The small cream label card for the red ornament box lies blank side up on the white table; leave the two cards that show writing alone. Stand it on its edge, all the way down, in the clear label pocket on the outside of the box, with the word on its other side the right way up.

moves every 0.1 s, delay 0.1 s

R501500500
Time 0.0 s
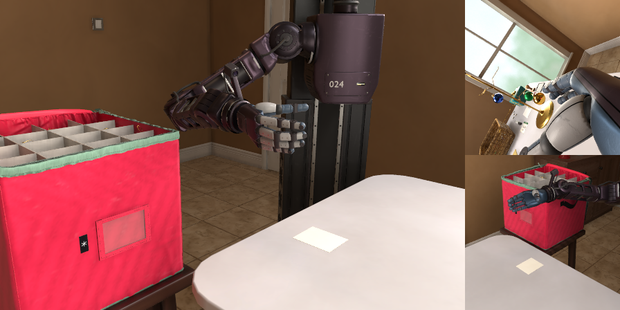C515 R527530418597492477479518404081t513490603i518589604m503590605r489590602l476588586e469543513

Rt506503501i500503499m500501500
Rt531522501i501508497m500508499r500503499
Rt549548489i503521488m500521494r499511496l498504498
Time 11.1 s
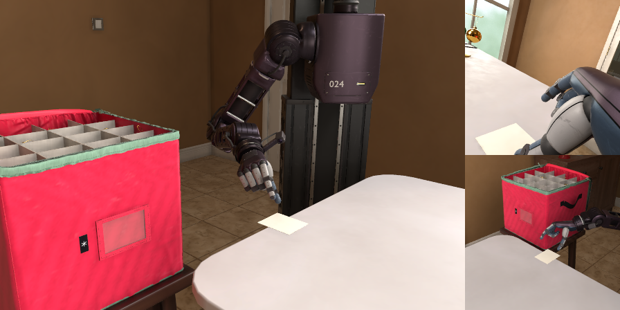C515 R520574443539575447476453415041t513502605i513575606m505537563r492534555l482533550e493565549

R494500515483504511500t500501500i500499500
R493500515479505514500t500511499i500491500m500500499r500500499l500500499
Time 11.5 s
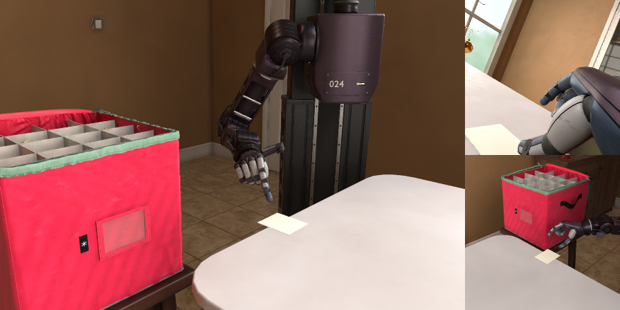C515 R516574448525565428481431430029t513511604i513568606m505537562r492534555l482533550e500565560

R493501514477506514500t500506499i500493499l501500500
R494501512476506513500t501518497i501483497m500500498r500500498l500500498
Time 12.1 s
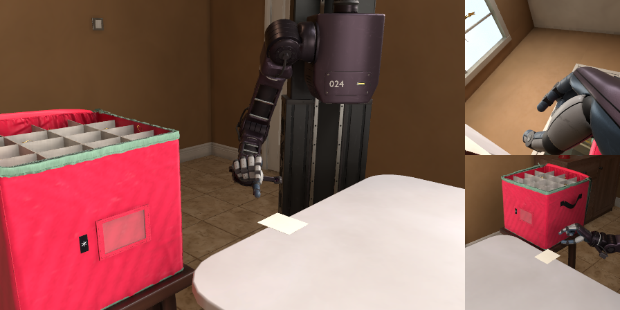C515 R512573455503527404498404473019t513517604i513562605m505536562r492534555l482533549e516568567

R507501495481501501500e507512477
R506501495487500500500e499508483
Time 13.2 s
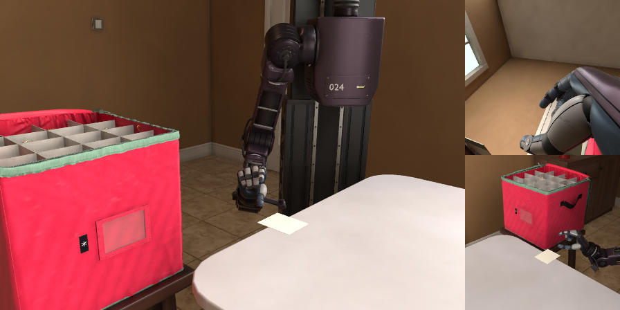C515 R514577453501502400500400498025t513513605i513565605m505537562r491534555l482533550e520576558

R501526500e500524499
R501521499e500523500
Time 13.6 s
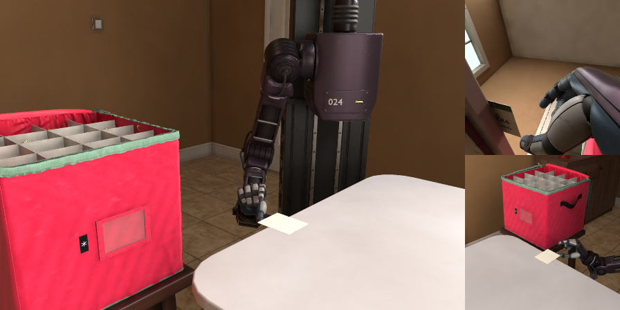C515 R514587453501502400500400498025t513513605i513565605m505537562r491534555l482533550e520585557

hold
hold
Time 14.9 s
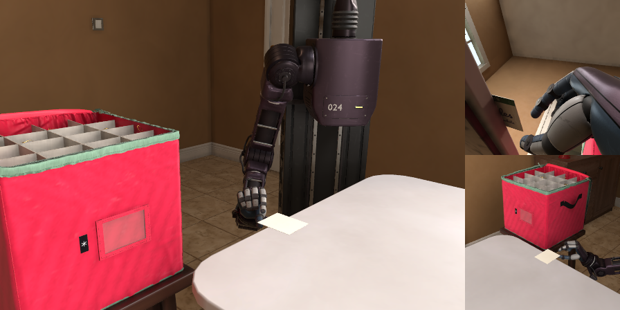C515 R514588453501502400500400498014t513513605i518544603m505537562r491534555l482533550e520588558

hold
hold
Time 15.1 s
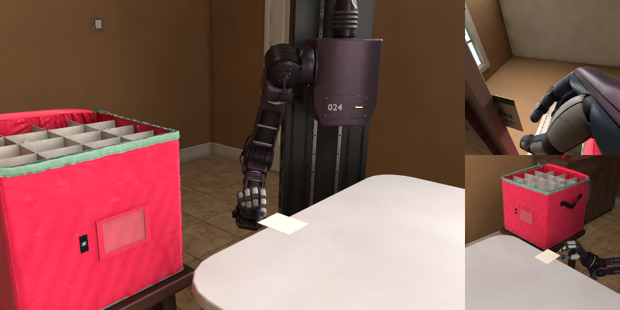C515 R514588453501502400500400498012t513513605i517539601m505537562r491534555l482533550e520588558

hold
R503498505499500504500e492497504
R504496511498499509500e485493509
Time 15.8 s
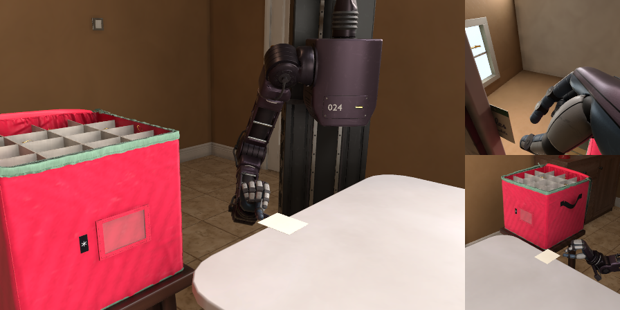C515 R516586460502500400522402501011t513513605i517538600m505537562r491534555l482533550e513583564

R505497511494499535500
R504498509494499535500
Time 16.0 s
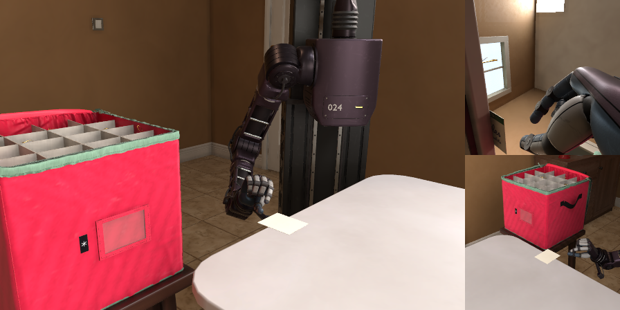C515 R517585464504497400544410504011t513513605i517538600m505537562r491534555l482533550e509580567

R503499507494500534500
R503500505494500534500
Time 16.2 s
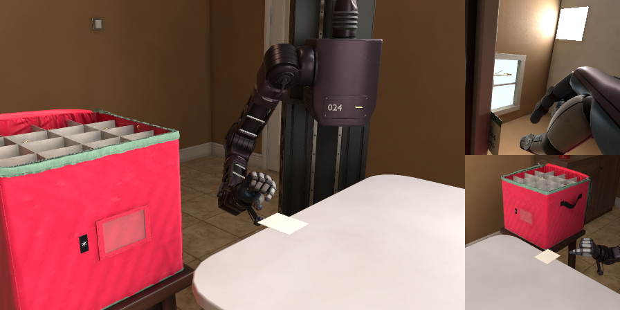C515 R518584466505494400564424508011t513513605i517538600m505537562r491534555l482533550e505578568

R503500503493501534500
R502501502493501535500e490491504
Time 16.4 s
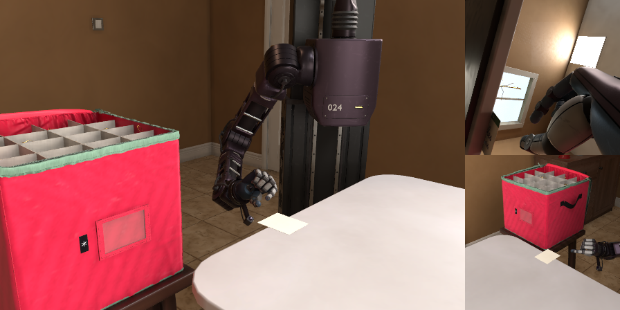C515 R519584467506491401580441510011t513513605i517538600m505537562r491534555l482533550e502575569

R502501501493502535500
R502502499493502534500
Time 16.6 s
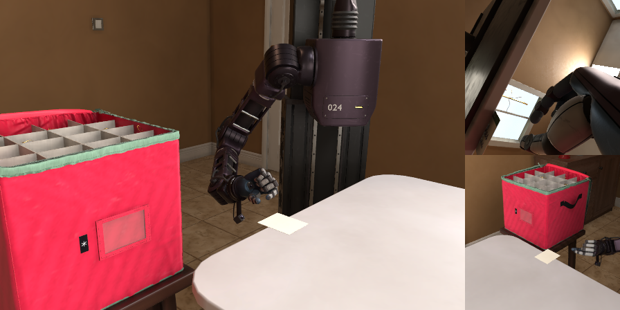C515 R519584468508488401592463512011t513513605i517538600m505537562r491534555l482533550e499573570

R501502498493502534500
R500502496493503534500
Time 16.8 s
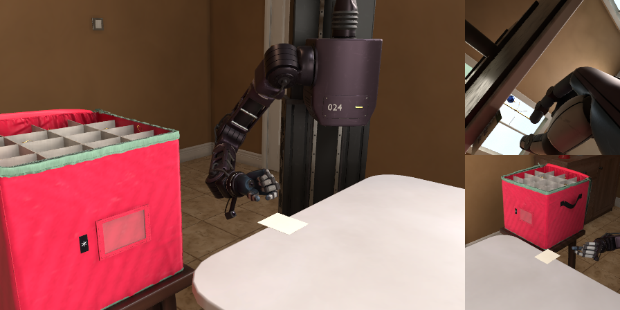C515 R519584468510485402598486512011t513513605i517538600m505537562r491534555l482533550e498572571

R500503495492504533500
R501504493492504533500
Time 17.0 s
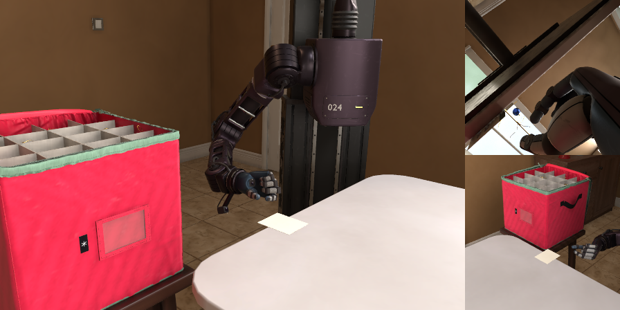C515 R519585467512483402599511510011t513513605i517538600m505537562r491534555l482533550e495569572

R501504492492505533500
R499505490492505533500
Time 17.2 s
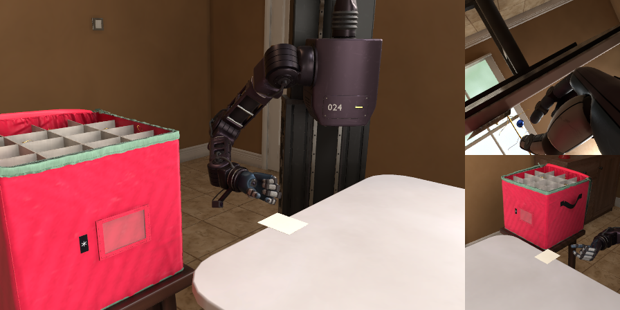C515 R519585466513480403594534506011t513513605i517538600m505537562r491534555l482533550e493568572

R498507487491506534500
R498508483491506533500
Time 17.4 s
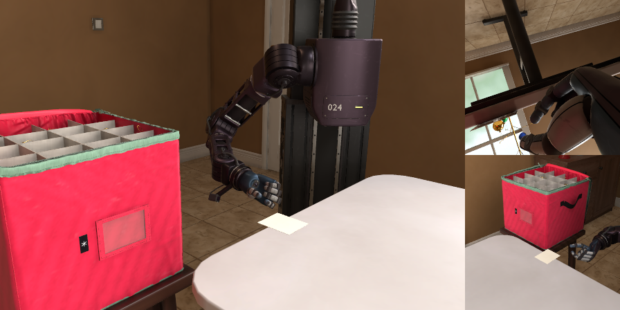C515 R519586465514478404584554500011t513513605i517538600m505537562r491534555l482533550e490566572

R498507482492506529500e477493481
R498506483492505525500e502510490
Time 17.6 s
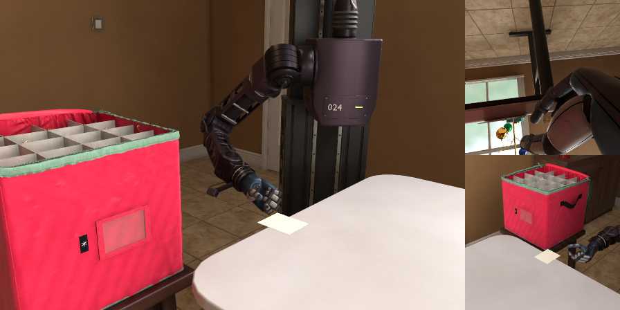C515 R519587462515476404573568495011t513513605i517538600m505537562r491534555l482533550e486564569

R499505487494504520500e526524500
R499504490496503516500
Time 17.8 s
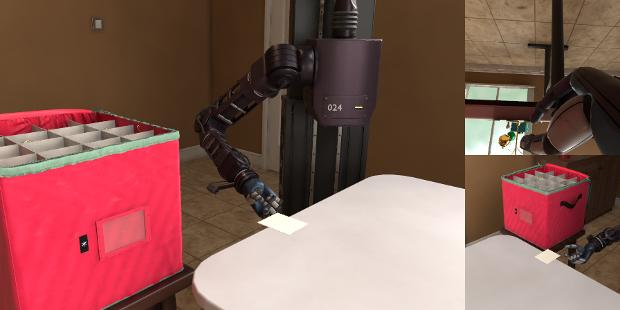C515 R518589458517473405555582486011t513513605i517538600m505537562r491534555l482533550e484565566

R499503493498502510500
hold
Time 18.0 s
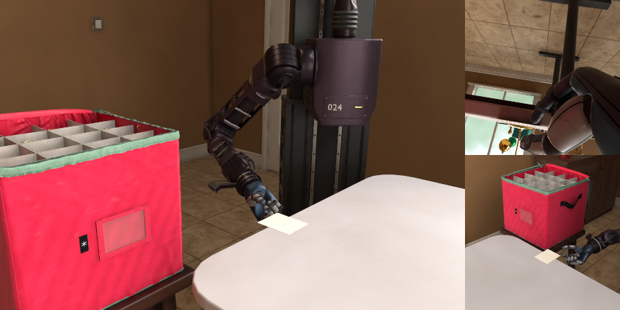C515 R518589456518472406545588482011t513513605i517538600m505537562r491534555l482533550e490570566

R500501499500501501500
hold
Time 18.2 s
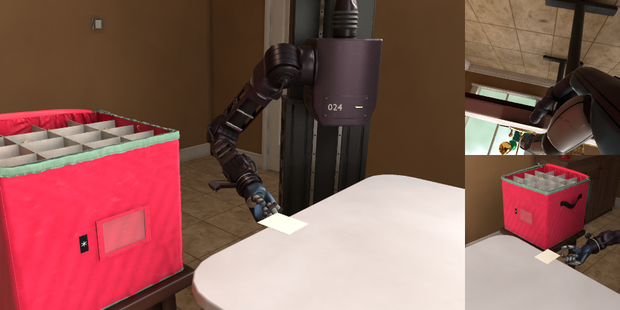C515 R518590455519471406541589481011t513513605i517538600m505537562r491534555l482533550e492571566

hold
R503500498
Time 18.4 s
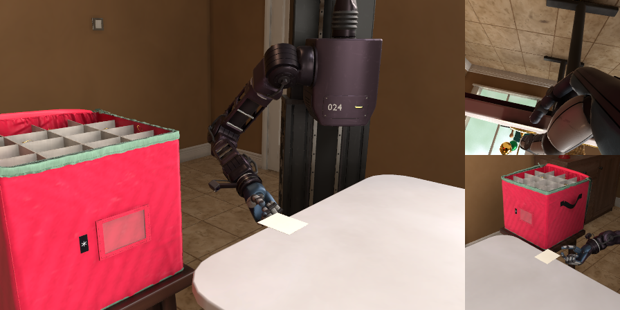C515 R518590455518471406541589481011t513513605i517538600m505537562r491534555l482533550e493572566

R505500496
R508500493
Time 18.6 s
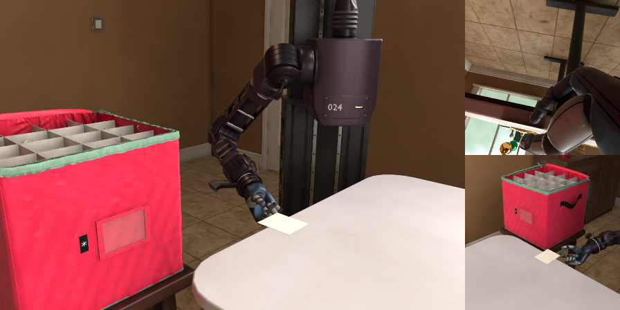C515 R518590455518471406541589481011t513513605i517538600m505537562r491534555l482533550e493572566

R510500490
R512499489
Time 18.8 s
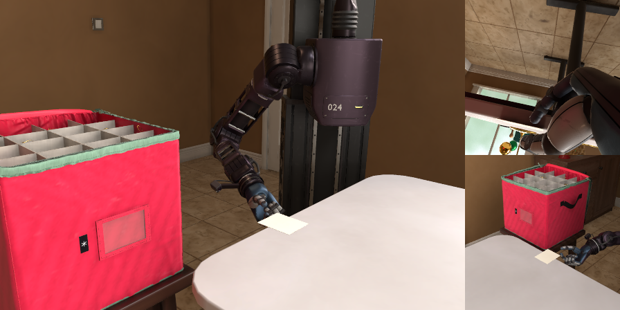C515 R519590454518471406541589481011t513513605i517538600m505537562r491534555l482533550e495574565

R511498489
R508496492
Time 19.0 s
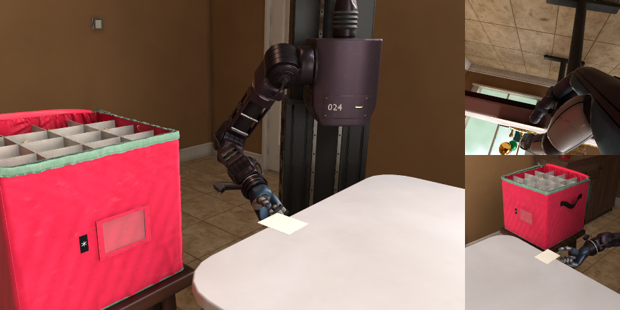C515 R521590452518471406541589481011t513513605i517538600m505537562r491534555l482533550e498577563

R505496495
hold
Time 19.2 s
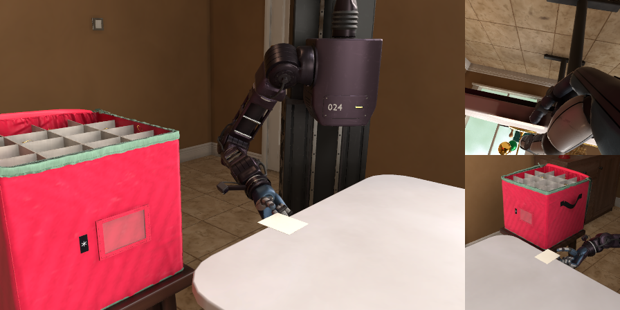C515 R523589450518471406541589481011t513513605i517538600m505537562r491534555l482533550e500579562

hold
hold
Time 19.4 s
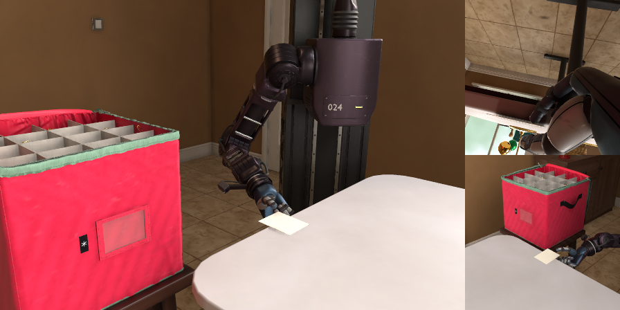C515 R523589450518471406541589481011t513513605i517538600m505537562r491534555l482533550e501580561

Rt500505501
Rt500510499
Rt500510499
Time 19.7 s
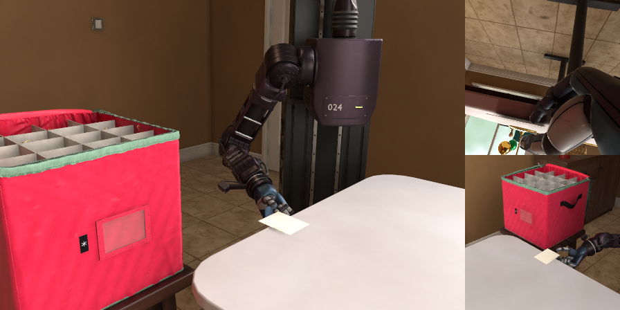C515 R523589450518471406541589481010t513514605i517538600m505537562r491534555l482533550e501580561

Rt501511498
Rt501508499
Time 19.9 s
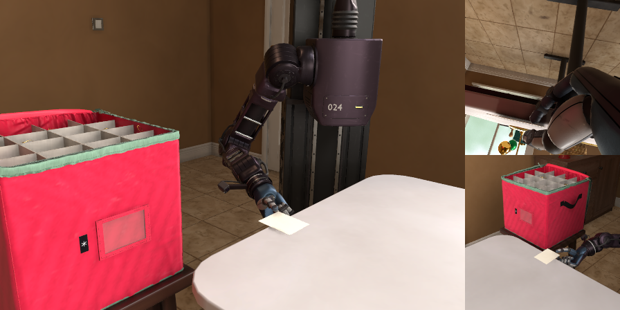C515 R523589450518471406541589481003t513521604i517538600m505537562r491534555l482533550e501580561

Rt501507499
Rt501507499
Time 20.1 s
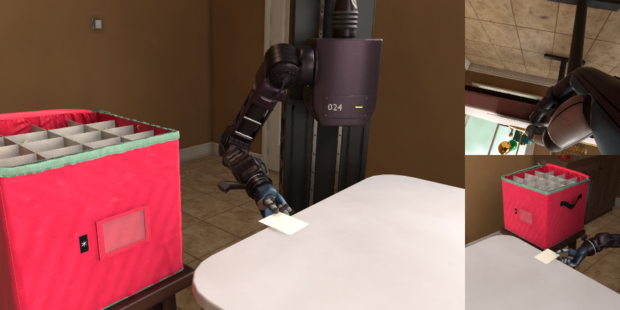C515 R523589450518471406541589481000t514526604i517538600m505537562r491534555l482533550e501580561

Rt500507499
hold
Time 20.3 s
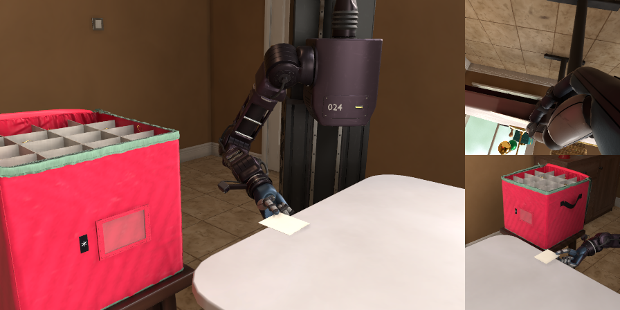C515 R523589450518471406541589481000t514528604i517539601m505537562r491534555l482533550e501580562

Ri499498498
Ri499497498
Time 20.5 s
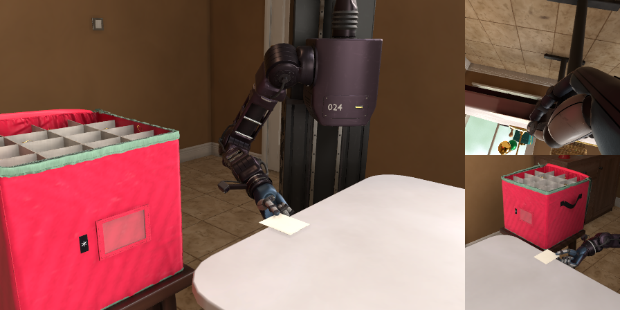C515 R523589450518471406541589481000t514530604i518540601m505537562r491534555l482533550e501580562

Ri500495498
Ri500496499
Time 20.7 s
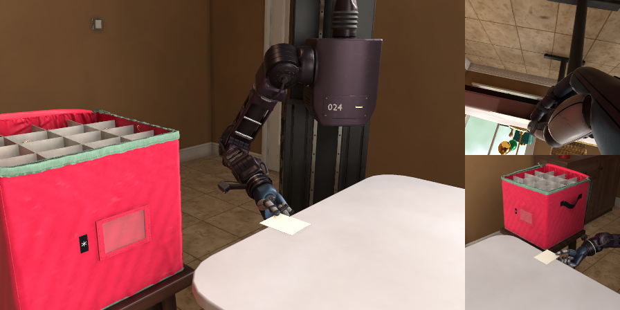C515 R523589450518471406541589481000t513530604i517540601m505537562r491534555l482533550e501580562

R500498501
R497494504
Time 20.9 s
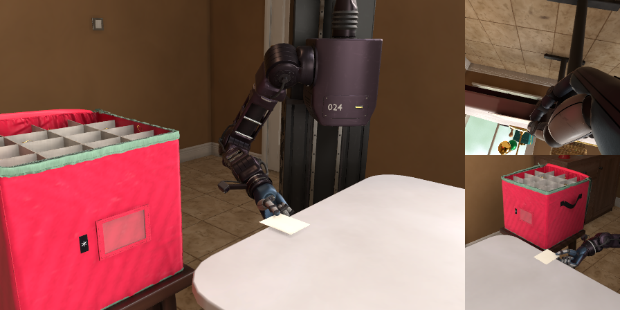C515 R523589450518471406541589481000t513530604i518539601m505537562r491534555l482533550e501580562

R492490509
R486486514
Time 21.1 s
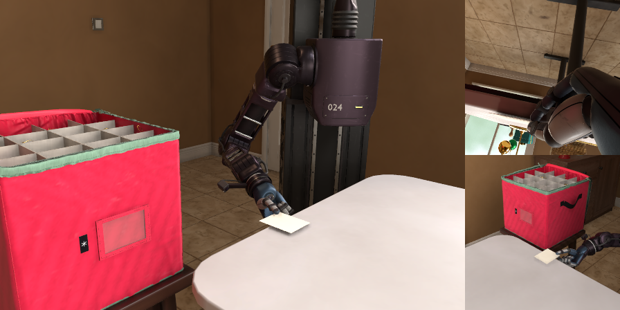C515 R523588450518471406541589481000t513530604i517539601m505537562r491534555l482533550e501579562

R484485515
R487487512
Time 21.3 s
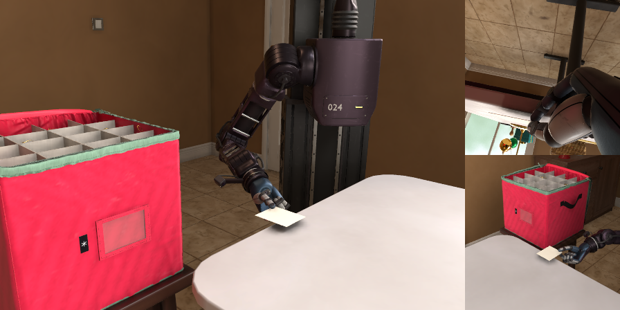C515 R520585453518472406541589481000t513530604i517539601m505537562r491534555l482533550e498576565

R493493507
hold
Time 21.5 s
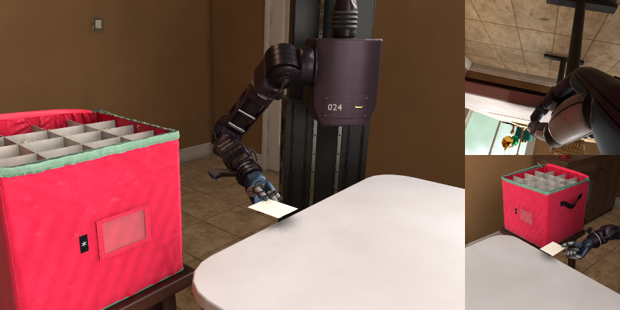C515 R517582456518472406541589481000t513530604i517539601m505537562r491534555l482533550e495572568

R500499500
hold
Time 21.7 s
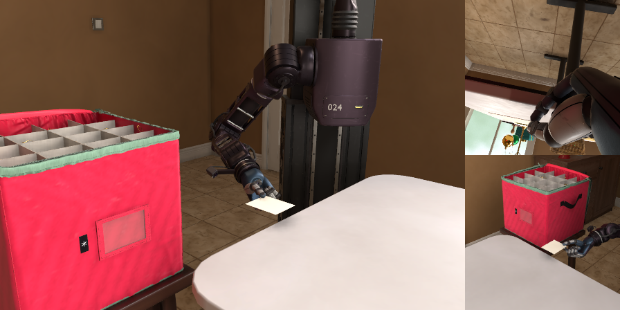C515 R516582457518472406541589481000t513530604i517539601m505537562r491534555l482533550e494571569

hold
R500499498499501499500
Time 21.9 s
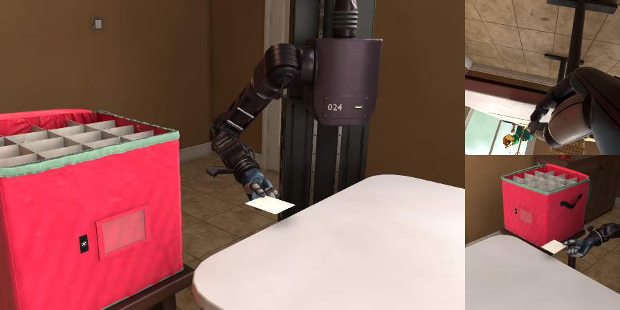C515 R516581457518471406541589481000t513530604i517539601m505537562r491534555l482533550e494571569

R499498496498502496500
R498495493496503491500
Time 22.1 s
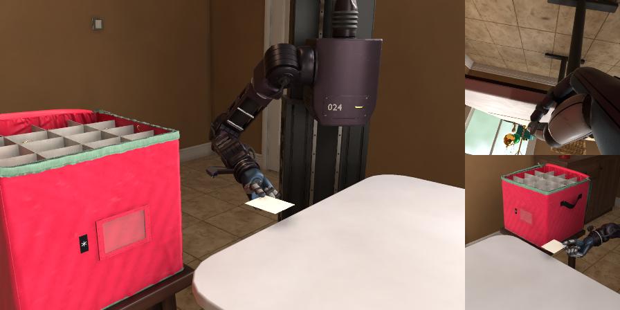C515 R516581456517470406542588480000t513530604i517539601m505537562r491534555l482533550e494571569

R496493490494505487500
R495491488493506485500
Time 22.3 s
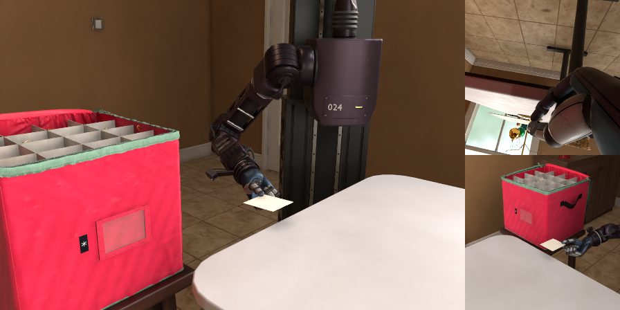C515 R515580455513466407548585476000t513530604i517539601m505537562r491534555l482533550e494571568

R494490487493506483500
R494490487493506482500
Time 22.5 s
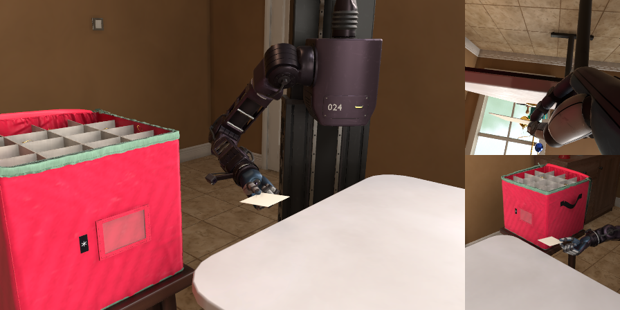C515 R514578453506462408554579471000t513530604i517539601m505537562r491534555l482533550e493572567

R494490487494505481500e506510491
R494490487495504481500
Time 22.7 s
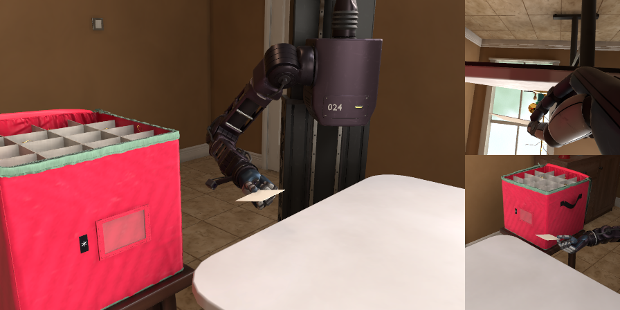C515 R512576450495456410564568464000t513530604i517539601m505537562r491534555l482533550e492572564

R495488487495503481500
R494489487496502481500
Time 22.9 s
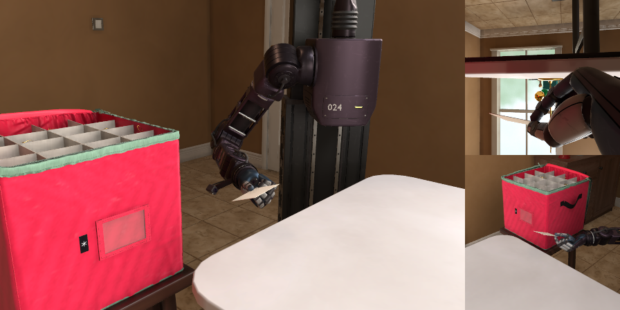C515 R510574448487454412571558460000t513530604i517539601m505537562r491534555l482533550e495576563

R494489487496501480500
R493489487498501479500
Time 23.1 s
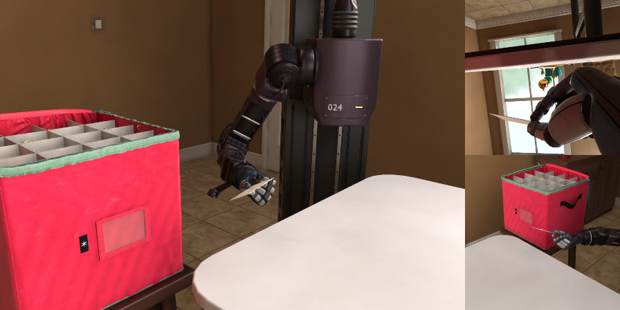C515 R508571445480454413578547457000t513530604i517539601m505537562r491534555l482533550e500580560

R493488488499500480500
R492488489501499480500
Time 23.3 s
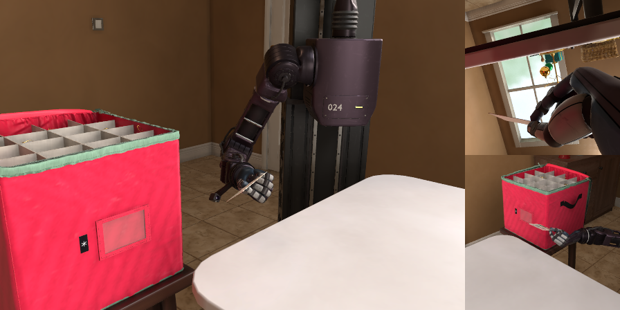C515 R507569443473456414583534456000t513530604i517539601m505537562r491534555l482533550e503582558

R492488489502498480500
R491488488505498481500
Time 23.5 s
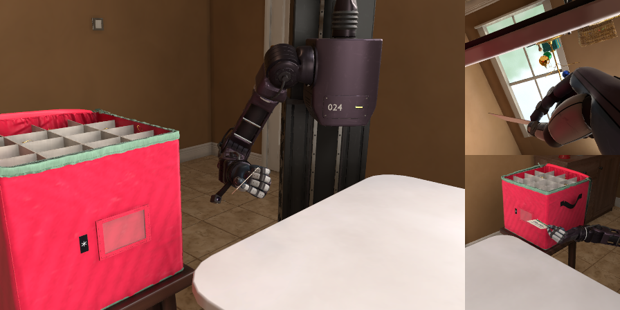C515 R505567441468461414588522457000t513530604i517539601m505537562r491534555l482533550e501583555

R490488488507498482500
R488487488510498482500
